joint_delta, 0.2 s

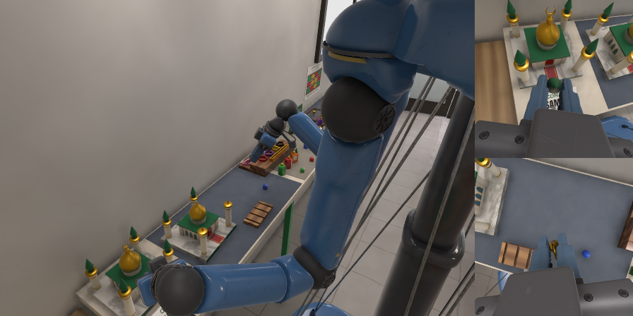R joints -7 -2 131 9 -101 -15, 470 -135 192, 44 20 -87, 43 -90 1, 13. L joints 62 0 119 52 -104 -65, 392 444 189, 71 -29 -64, -38 -92 0, 19. Torso joints 766. Base. Camera -8 714 754, 47 -72 -50, -84 -54 -1

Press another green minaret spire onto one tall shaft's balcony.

R449538469508480481488 L500500500500500500481 B500500500
